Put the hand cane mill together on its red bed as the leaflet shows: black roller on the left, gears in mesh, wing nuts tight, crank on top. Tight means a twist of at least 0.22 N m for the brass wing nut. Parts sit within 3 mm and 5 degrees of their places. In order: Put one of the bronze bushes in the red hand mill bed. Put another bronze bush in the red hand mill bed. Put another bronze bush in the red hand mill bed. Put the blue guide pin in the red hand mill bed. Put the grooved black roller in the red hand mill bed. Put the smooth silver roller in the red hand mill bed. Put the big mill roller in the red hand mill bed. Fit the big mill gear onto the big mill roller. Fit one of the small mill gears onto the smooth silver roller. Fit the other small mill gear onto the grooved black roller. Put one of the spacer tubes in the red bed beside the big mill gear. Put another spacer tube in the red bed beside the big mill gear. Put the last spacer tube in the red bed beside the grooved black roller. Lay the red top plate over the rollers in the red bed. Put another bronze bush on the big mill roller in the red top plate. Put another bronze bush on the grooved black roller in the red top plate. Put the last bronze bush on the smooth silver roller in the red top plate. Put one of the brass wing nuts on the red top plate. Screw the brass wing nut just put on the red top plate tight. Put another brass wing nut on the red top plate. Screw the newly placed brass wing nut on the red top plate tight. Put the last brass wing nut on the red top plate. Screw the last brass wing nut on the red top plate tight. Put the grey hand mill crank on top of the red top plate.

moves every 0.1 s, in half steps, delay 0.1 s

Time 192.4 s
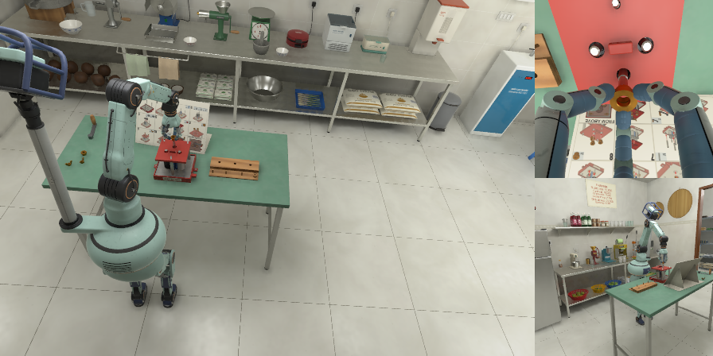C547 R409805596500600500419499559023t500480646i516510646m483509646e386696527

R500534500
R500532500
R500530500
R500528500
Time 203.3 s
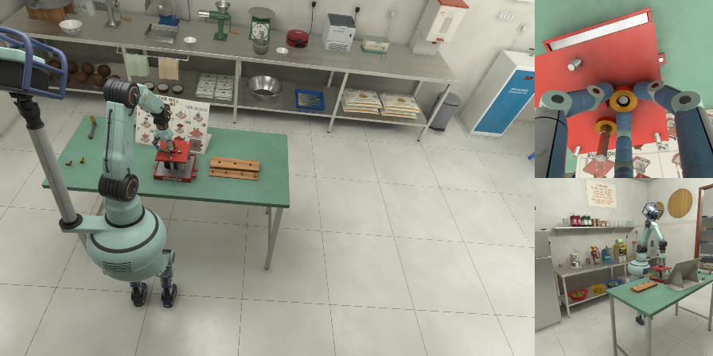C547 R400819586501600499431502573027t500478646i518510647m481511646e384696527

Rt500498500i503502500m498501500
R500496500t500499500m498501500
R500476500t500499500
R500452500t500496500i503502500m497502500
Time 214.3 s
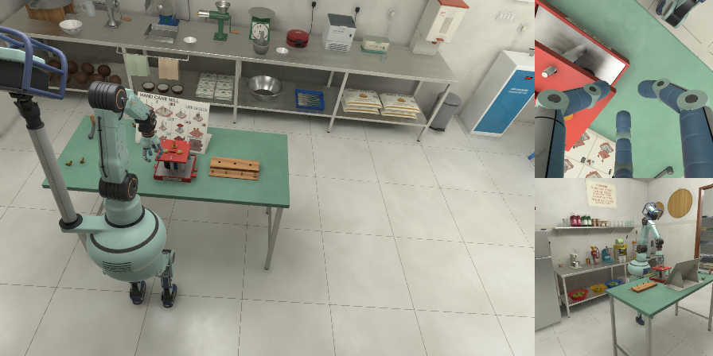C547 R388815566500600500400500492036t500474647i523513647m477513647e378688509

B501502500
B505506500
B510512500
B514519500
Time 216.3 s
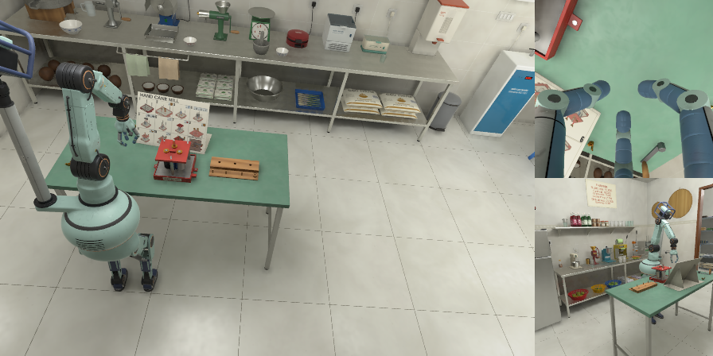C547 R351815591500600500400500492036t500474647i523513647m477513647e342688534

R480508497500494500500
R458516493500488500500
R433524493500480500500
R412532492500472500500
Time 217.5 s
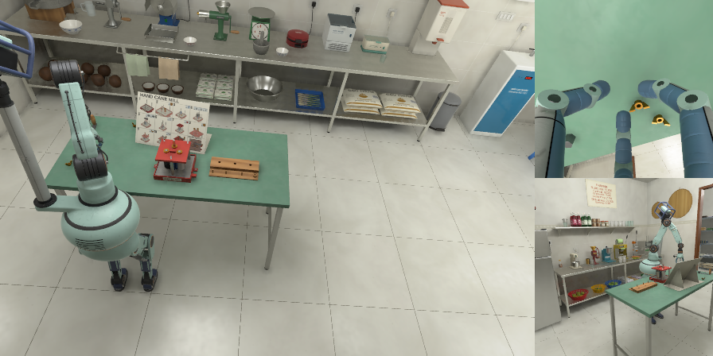C547 R301833586501600500418501443036t500474647i523513647m477513647e325695549

R397538488500470503500
R400538488500470503500
R407534488499470502500
R416530490499474502500
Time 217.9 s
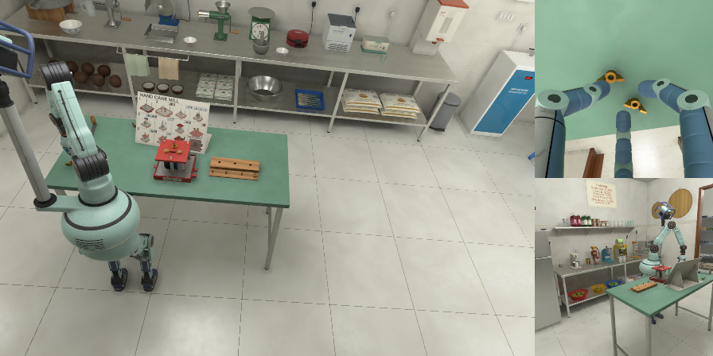C547 R278842584501600500434501425036t500474647i523513647m477513647e311702555

R438524494500482503500
R458516496500488503500
R478508499499492502500
hold
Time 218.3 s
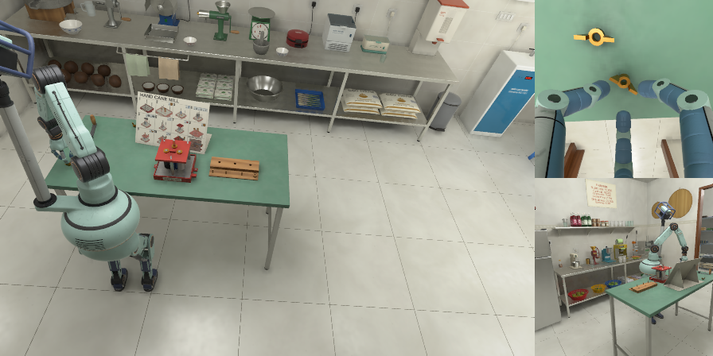C547 R266846582501600500444500417036t500474647i523513647m477513647e301708557

hold
hold
hold
R503502500502482501500
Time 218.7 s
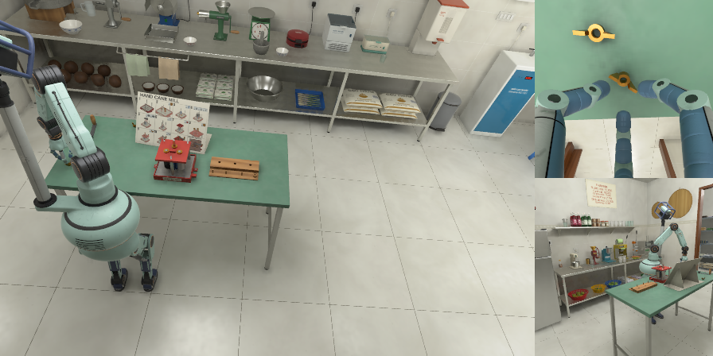C547 R266846582500600499445500417036t500474647i523513647m477513647e300709558

R506506499502462501500
R506510499502450501500
R506514499500448500500
R504522501500460500500
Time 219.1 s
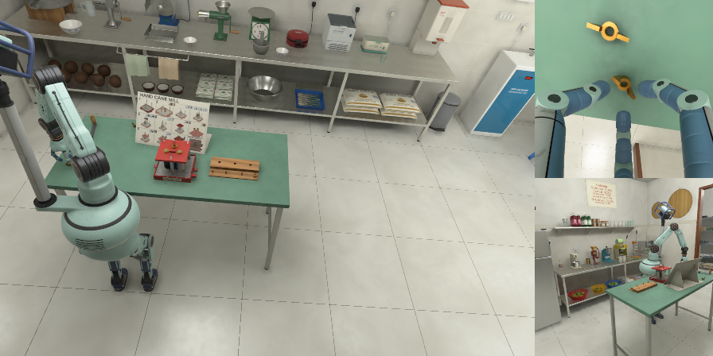C547 R267848582500600500471500404036t500474647i523513647m477513647e300709558

R502530501500478500500t500506500i496498500m505497500
R500532500500492500500
R500528500t500506500i496498500m505497500
R501518498500500500500t500506500i496497500m506497500
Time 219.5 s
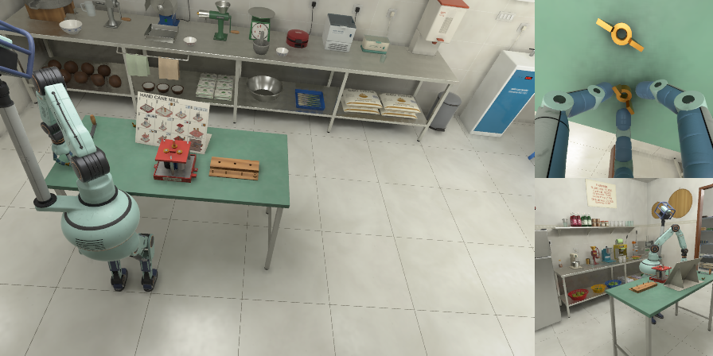C547 R267854582500600500486500401028t500479647i520511647m481511647e298713561

Rt500506500i496497500m506497500
Rt500506500i496497500
Rt500506500i495498500m505497500
Rt500506500i495498500m505497500
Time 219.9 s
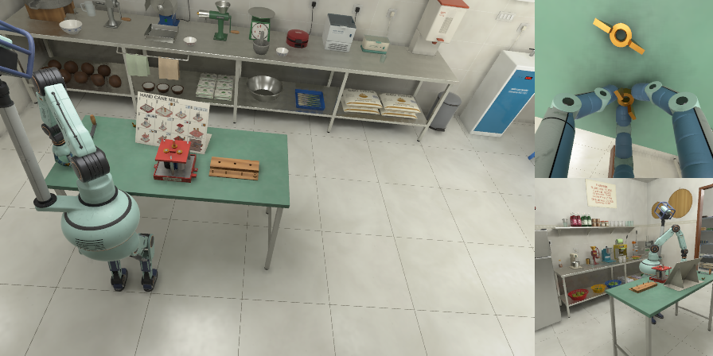C547 R267855582500600500486500401016t500486647i516509647m486508647e297714562

Rt500502499i498499499m502499499
Rt500505497i494496496m506497496
Rt500508495i490494494m510494494
Rt500509495i488493493m512493493
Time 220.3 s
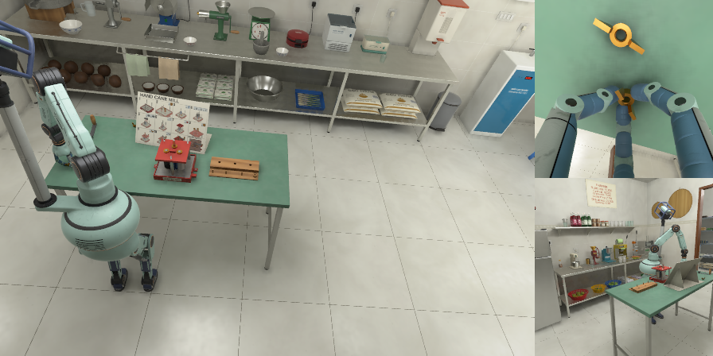C547 R267855582500600500486500401013t500487647i515509647m487507647e297714562

Rm512494494
hold
Ri489493494
R502488501
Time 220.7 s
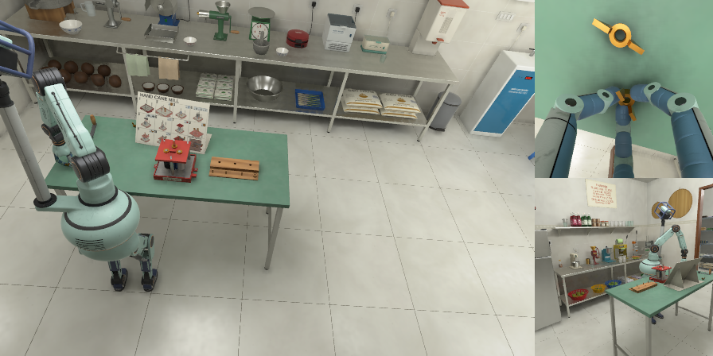C547 R267855582500600500486500401012t500488646i514508646m488506646e297714562

R506464502500504500500
R525448506500510500500
R553442512500516500500
R579446518500520500500
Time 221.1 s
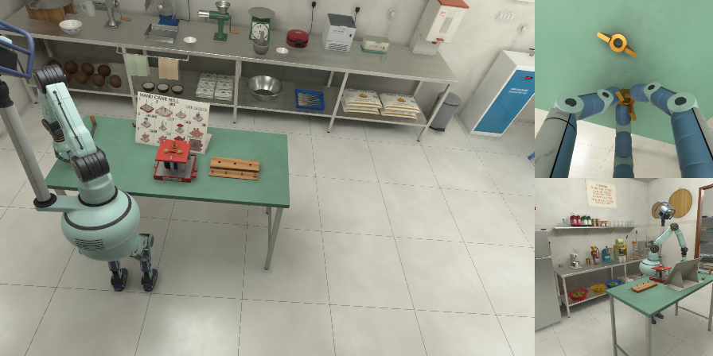C547 R271847583500600500481500402012t500488646i515508646m488506646e301709559

R599456521498522499500
R611464522498522499500
R612466523501522498500
R611464525500522497500m512496494
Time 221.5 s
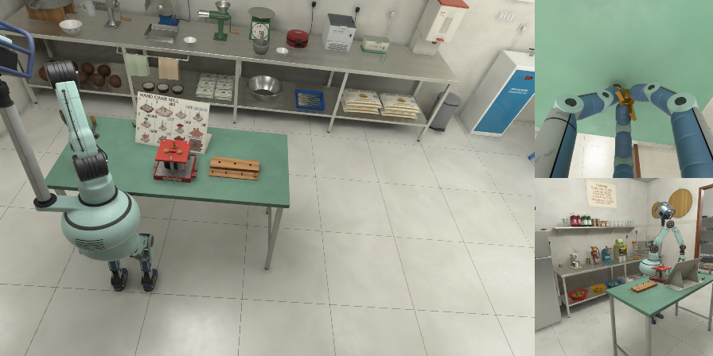C547 R293838588499600500465500406012t500488646i515508646m488506646e317700555

R611464525500522497500
R614466524500522497500
R612466523500522497500
R612466523500522497500
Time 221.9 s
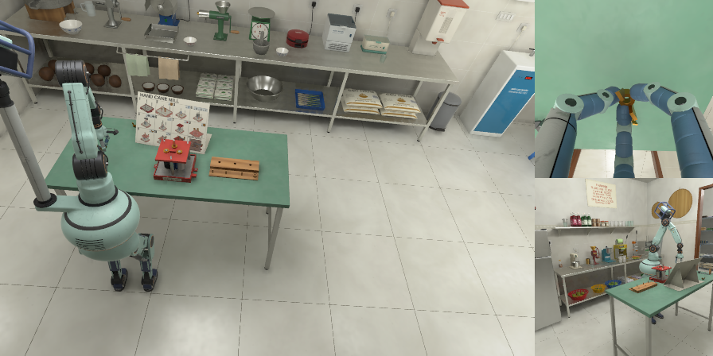C547 R318830593499600500450500414012t500488646i515508646m488507646e331695550

R614466524500522497500
R613464526500522497500
R613466526500524497500
R613466526500522497500
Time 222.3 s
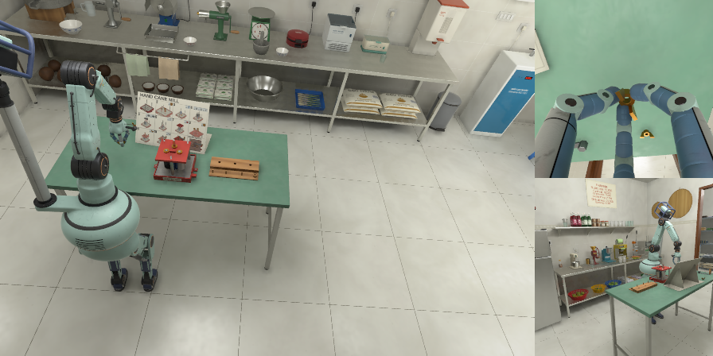C547 R342822598499600500436499423012t500488646i515508646m488507646e340692545

R614466524500522497500
R612466523500522497500
R614466524500522497500i488495494
R611472525500522497500
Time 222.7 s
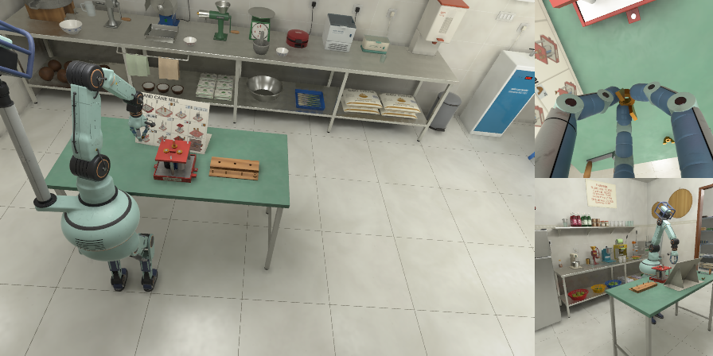C547 R367814603499600500423499436012t500488646i515508646m488507646e346692544

R607482524500522497500
R590496519500518497500
R562508514498512499500
R537510507498508499500
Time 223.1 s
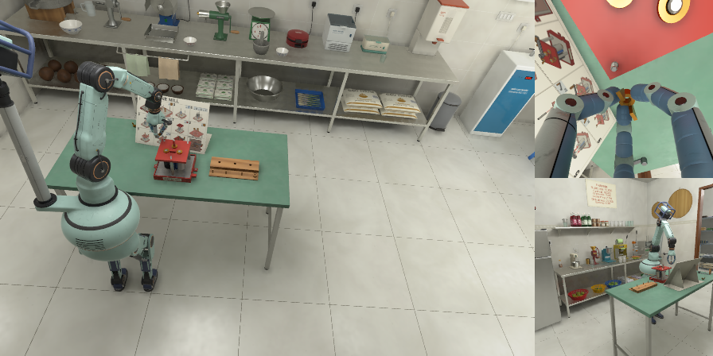C547 R388812607499600499415499448012t500489646i515509646m488507646e354695549

hold
hold
hold
R503502500501500498500
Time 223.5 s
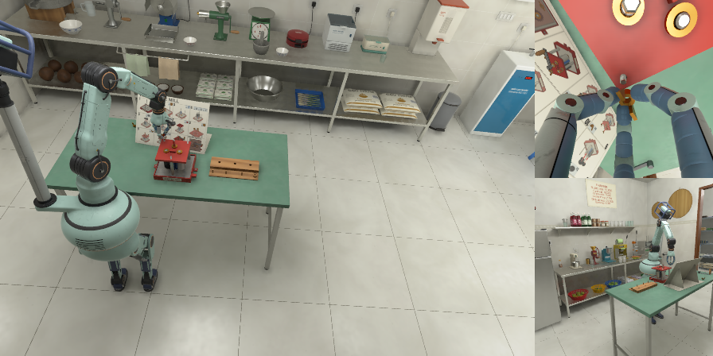C547 R391812608500600499414499450012t500489646i515509646m488507646e356696551

R507504500
R510504500
R511504498498500499500
R510504497
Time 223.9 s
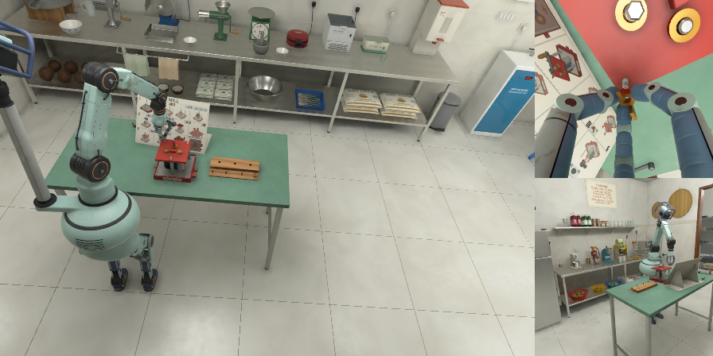C547 R392813608500600499414500450012t500489646i515509646m488507646e357696551

R506506499
R503508500
R500510500
R500510500t500507497i488494494m512495494
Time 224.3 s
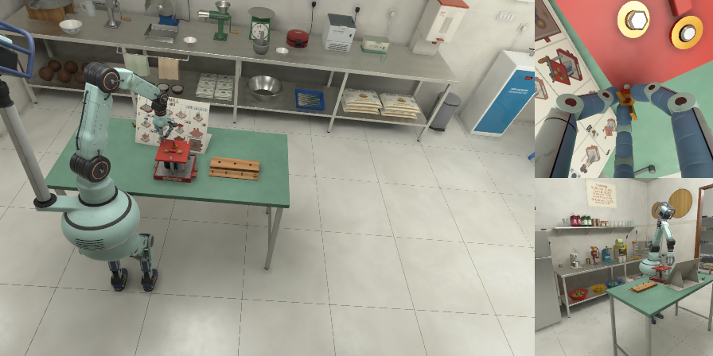C547 R394815607501600499414500450012t500489646i515509646m488507646e358697552

R500510500
R500510500
R500510500
R500510500
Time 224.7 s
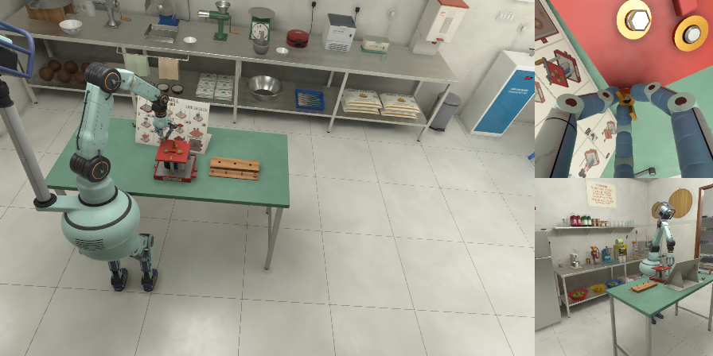C547 R394817607501600499414500450012t500488646i515509646m488507646e358698553

R500508500
hold
R500500500
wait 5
Rt500504498i492496496m507497496
Rt500501500i499499500m501499500
Rt500498500i501501500m499501500
Rt500496500i503502500m497502500
Rt500490500i507504500m493504500
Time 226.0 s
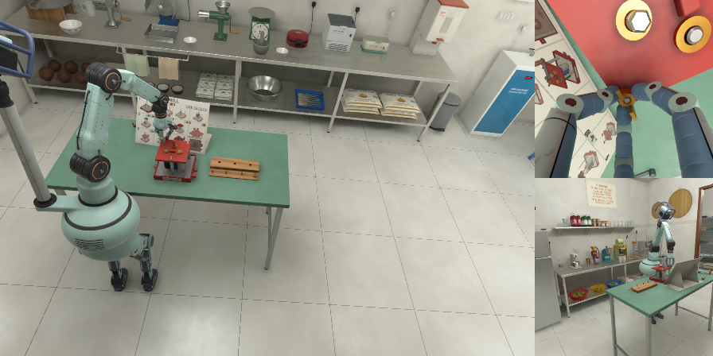C547 R394818607501600499414500450015t500487647i516509647m487508647e358698554

Rt500482500i515509500m485509500
Rt500485500i511506500m488507500
Rt500491500i505503500m492504500
hold
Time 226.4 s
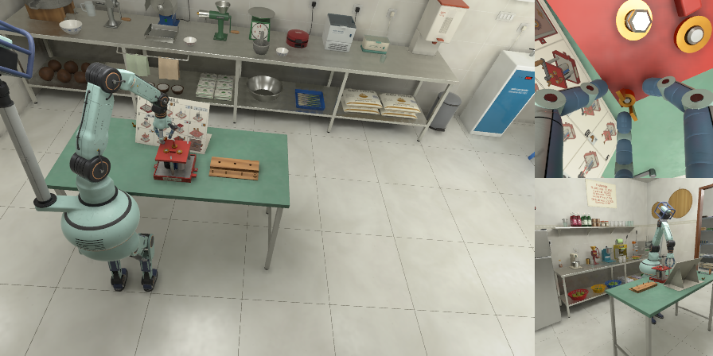C547 R394818607501600499414500450045t500470647i528516647m475515647e359698554

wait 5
R500498500
R497496498499500504500
R494494495500500507500
R494492495500500507500
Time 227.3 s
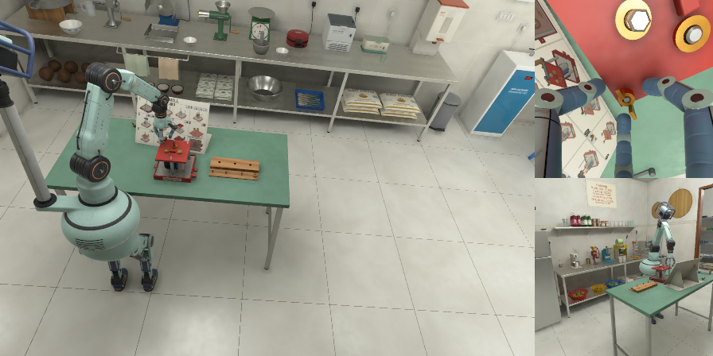C547 R393818607500600498414499450046t500469647i527516647m474515647e359698554

R495490496498500506500
R495488496495500506500
R495490486496502505500
R495496464498504503500
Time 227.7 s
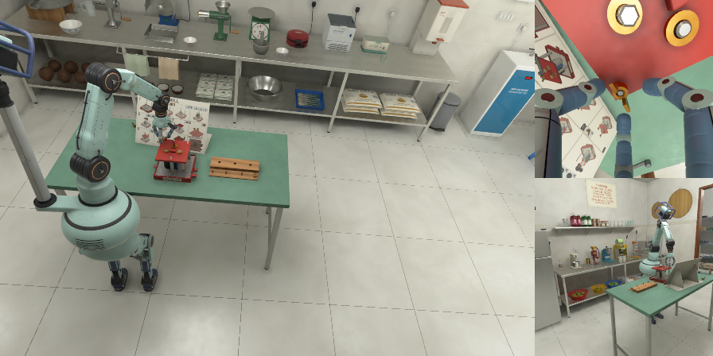C547 R392815606495600497414494450046t500469647i527516647m474515647e359698553

R483500453499506502500
R459500462500508500500
R446500490500508500500t500503499
R450500528500508500500
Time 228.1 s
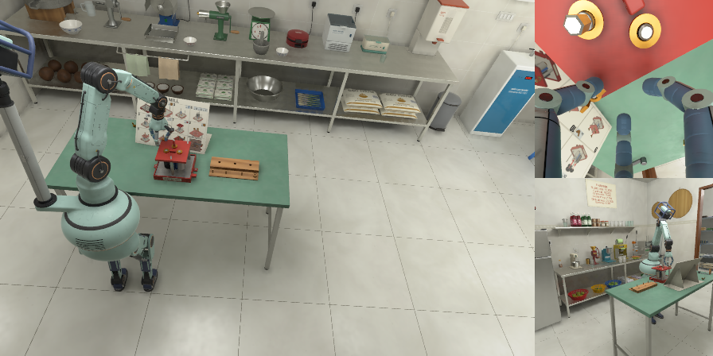C547 R387815598493600497412493454048t500466647i527516647m474515647e356695548

R472502554499508502500t500505499
R509502559499508502500t500504499
R541502543500508500500
R558502508502508501500t500499500
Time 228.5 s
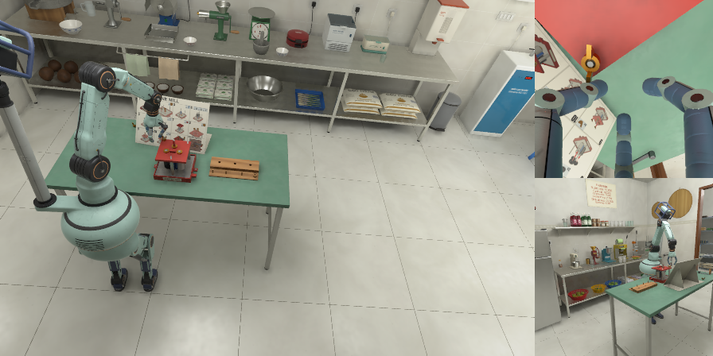C547 R382815607493600496409492459043t500473646i527516647m474515647e355696552

R552502476502508501500t500496501
R522500449500508500500t500495502
R489500444501508498500t500495502
R457500463501508498500t500497501
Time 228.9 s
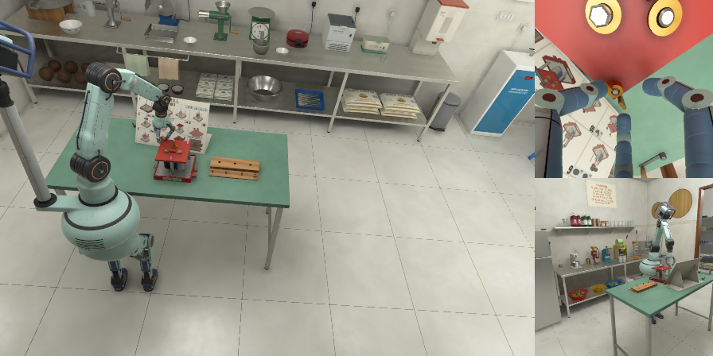C547 R391815604492600497407492465045t500471646i527516647m474515647e358697551

R442500494498508499500
R449500532497508500500t500502499
R475502554499508502500t500504499
R512502558500508500500t500505499
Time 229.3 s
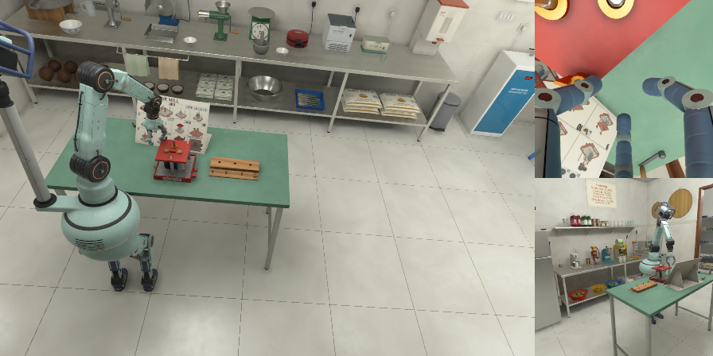C547 R381815602493600498405493471048t500465648i527516647m474515647e354695548

R542502544502508501500
R557502507502508501500
R550500472500508500500
R521500448500508500500t500496501
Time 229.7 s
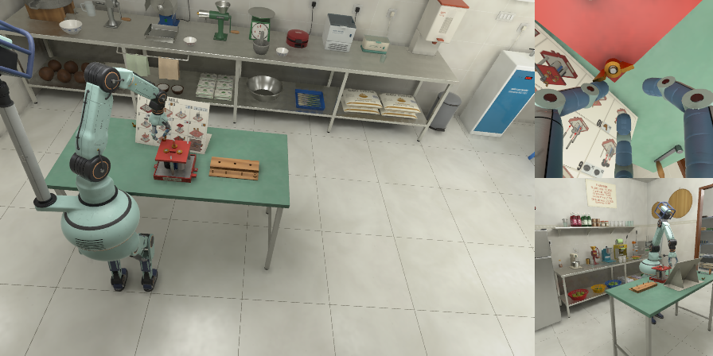C547 R388815610492600498403492477043t500473646i527516647m474515647e358698554

R488500446500508500500t500496501
R456500465500508500500t500497501
R442500497500508500500
R451502533500508500500t500502499
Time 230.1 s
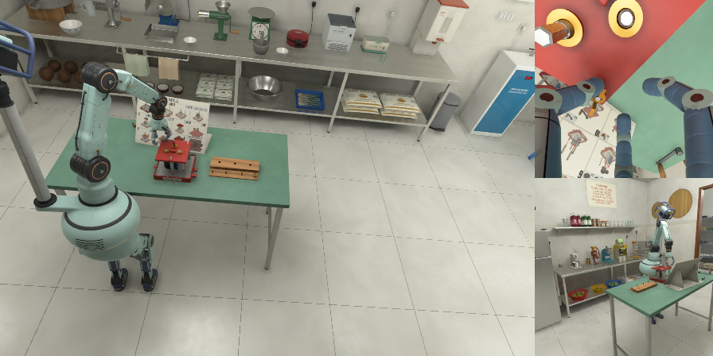C547 R387816600492600499402492483048t500466648i527516647m474515647e356695548

R477502555500508500500t500504499
R514502558500508500500t500505498
R545502540500508500500
R559502504500508500500
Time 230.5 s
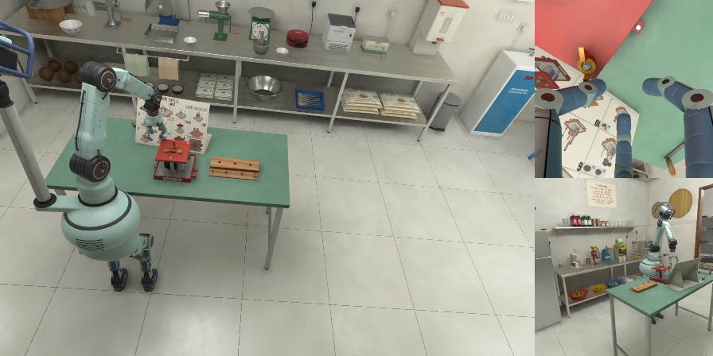C547 R382816610493600499401493490045t500471646i527516647m474515647e355697553

R550500470502508501500
R519500447502508501500t500496502
R483500445500508500500
R454500468498508499500t500496501
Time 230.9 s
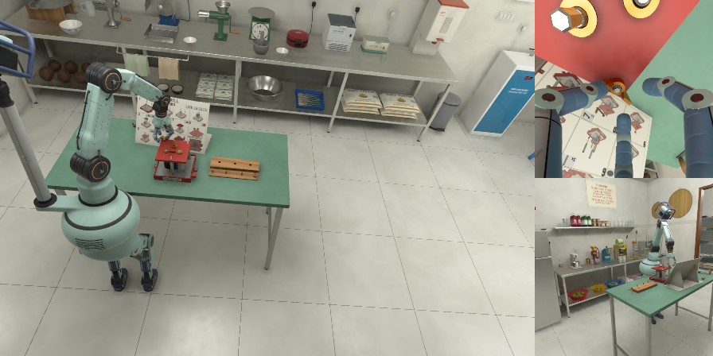C547 R391816606492600500400492496044t500471646i527516647m474515647e359697552

R443500500498508499500
R453500537500508500500t500502500
R478502556499508502500
R517502555499508502500t500506499
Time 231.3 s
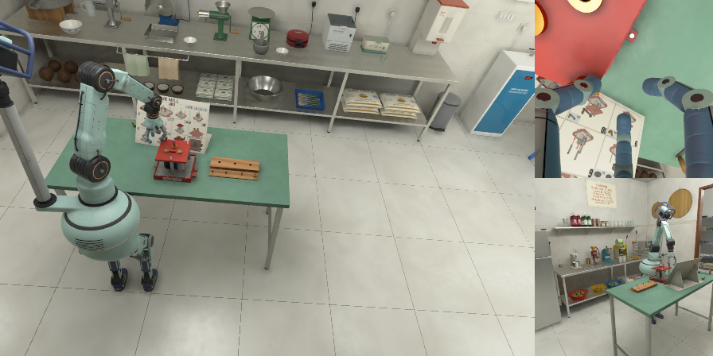C547 R381816605493600500400493502049t500464647i527516647m474515647e354695549

R545502536502508501500t500503499
R553502499502508501500
R542500477500512500500
R521500481501522498500t500497501
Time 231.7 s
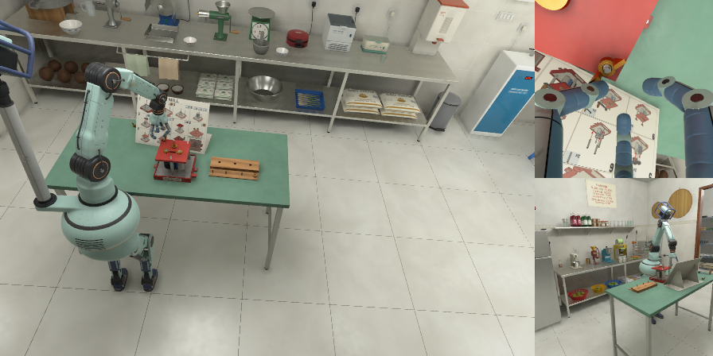C547 R387816611492600500401492509043t500473646i527516647m474515647e358698554

R507502490501532498500t500496501
R502500494500536500500t500495501
R501500496500536500500t500495501
R501500496500534500500t500495501
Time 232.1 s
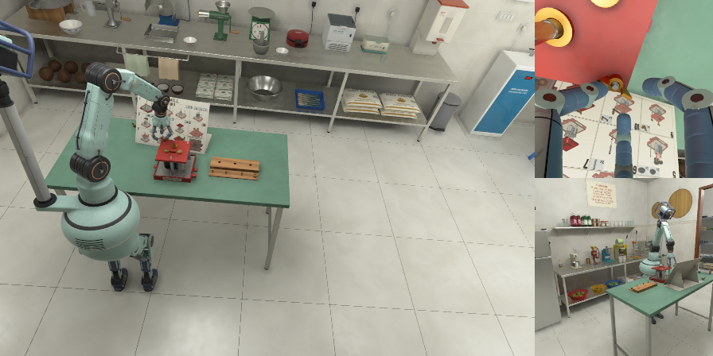C547 R390816609493600503405492530044t500472646i527516647m474515647e359698553

R501500496500534500500
R499500494500536500500t500496502
R498500493499536502500
R495502494499536502500t500496501
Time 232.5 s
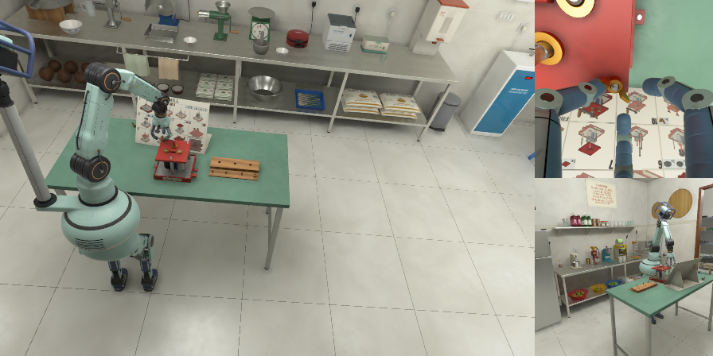C547 R391816609494600505416492553045t500470646i527516647m474515647e358697552

R494502495499536502500
R492502494500538500500
R491502496500538500500
R489502494499536502500
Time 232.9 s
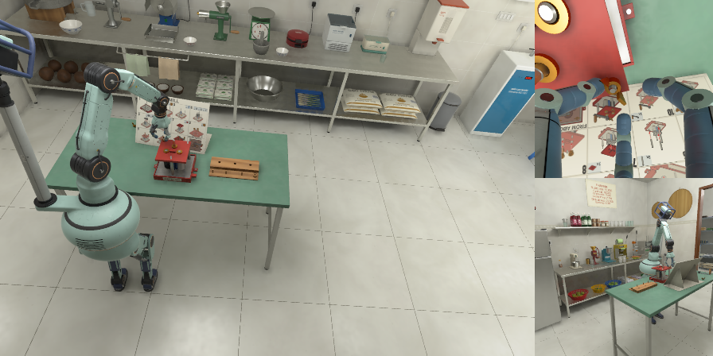C547 R391816609496600507433492574046t500468647i527516647m474515647e358697551

R488502496499538502500t500499501
R485502497499538502500
R484502495498534503500t500501500
R485504494498520503500
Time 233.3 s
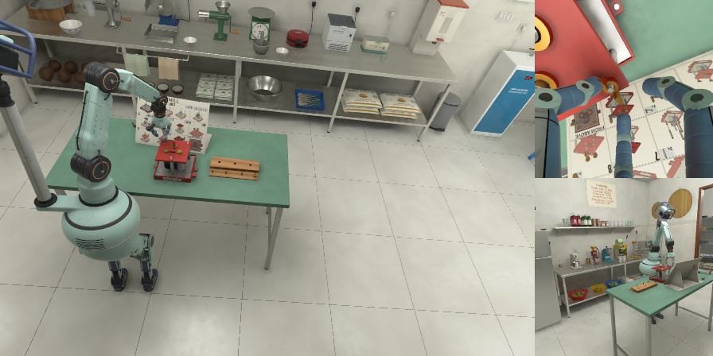C547 R391816610498600508454492589048t500466648i527516647m474515647e357696551

R483504493t500504499
Rt500504499
Rt500505499
R489502494499500502500
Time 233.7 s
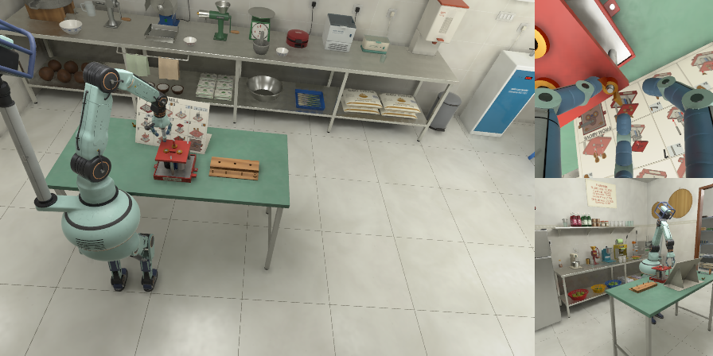C547 R392816610498600508460492591048t500466647i527516647m474515647e357696551

R504500501499490502500t500506499
R515498506499486502500
R512498507499492502500t500505499
R506500502t500500499
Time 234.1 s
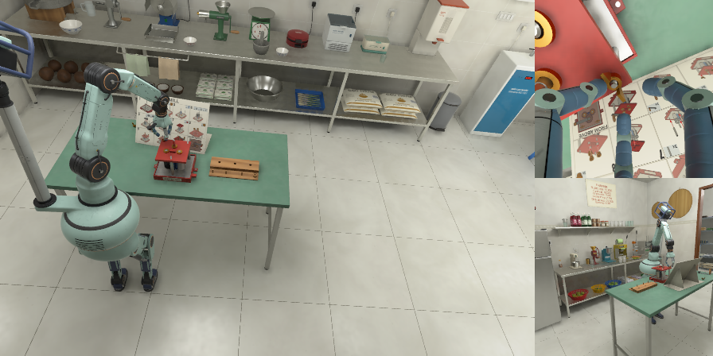C547 R393816611497600507453492588044t500471647i527516647m474515647e358697552

Rt500498500
hold
R497492500
R493472500
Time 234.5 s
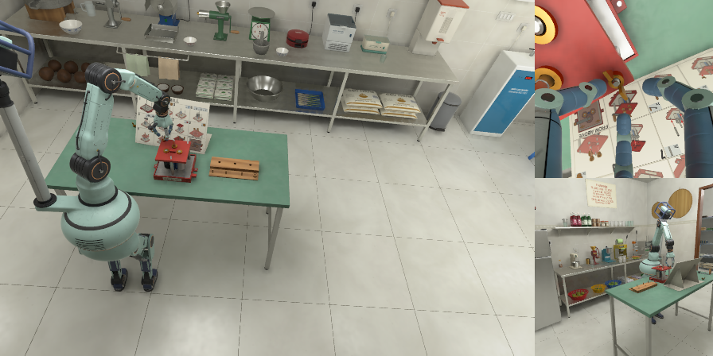C547 R394815611497600507453493588045t500470646i527516647m474515647e359697552

R478460496500502500500t500501500i498499499m502499499
R447468491500504500500t500508497i489494496m510494496
R417486484500506500500t500501500i498499500m502499500
R398508480500506500500t500509497i489493496m511494496
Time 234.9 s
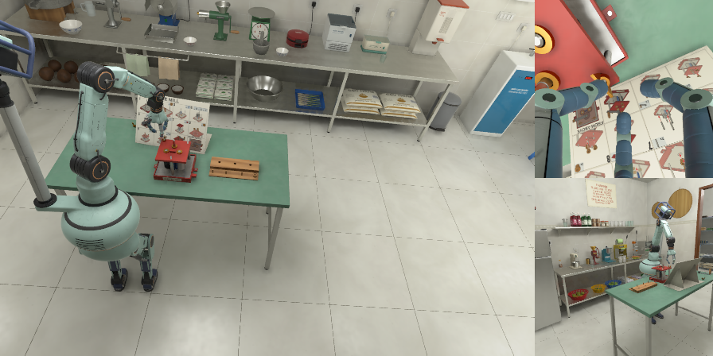C547 R385809609497600507455492589035t500474645i522513645m478512645e354694547

R389524478497506500500t500499501i501500501m499501501
R387536478497506500500t500507498i491495497m509495497
R387542478497506500500t500498502i502501502m498501502
R387544478497506500500t500497502i504503502m496502502
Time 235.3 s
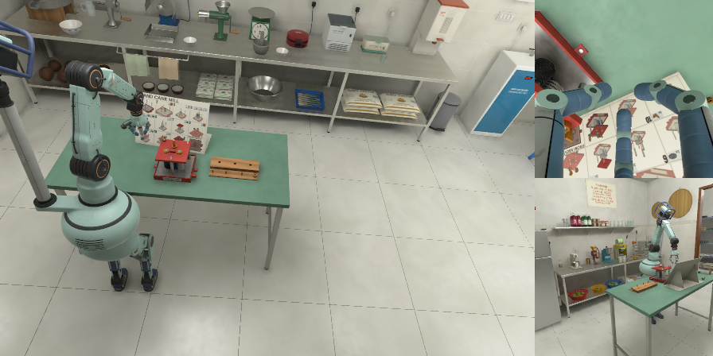C547 R361815604499600506459494591025t500478644i517510644m483510644e346691542

R388544480497506500500
R387544478499506502500t500498501
R388544477499506502500m498501501
R389544478496506502500
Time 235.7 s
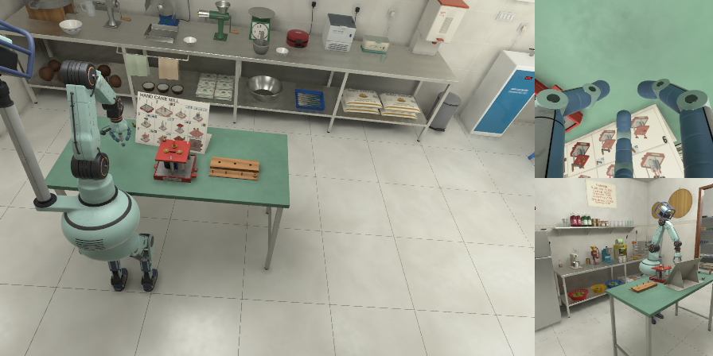C547 R336824600500600504464496593035t500474647i522513646m478512646e340692545

R388544480496506502500
R388544480499506502500
R388546477499506502500
R385546477496506502500
